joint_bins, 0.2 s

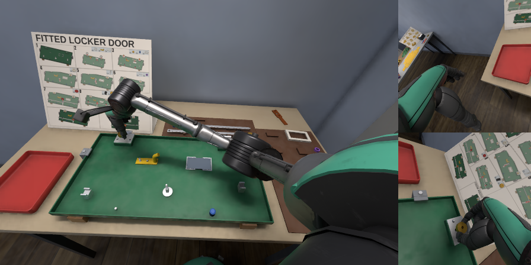R joints 54 16 -47 86 27 -78 31, 597 -22 80, -1 2 -100, 97 24 -1, 10, tips 15 29 124, 15 63 125, 7 45 63, -10 43 56, -22 41 51. L joints 70 106 -49 131 78 -73 51, 399 399 260, 1 -1 -100, -94 -34 -1, 96, tips 15 12 123, 21 -106 124, 4 -106 125, -13 -107 122, -28 -104 102. Torso joints 266. Base. Head -30 40. Camera 118 -42 497, 60 -38 -70, -49 -87 5

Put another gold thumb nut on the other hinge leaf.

127 128 128 128 127 129 128 0 128 128 128 128 128 128 128 128 128 128 128 128 128 128 128 128 128 128 128 128 128 128 255 128 128 128 128 128 128 128 128 128 128 128 128 128 128 128 128 128 128 128 128 128
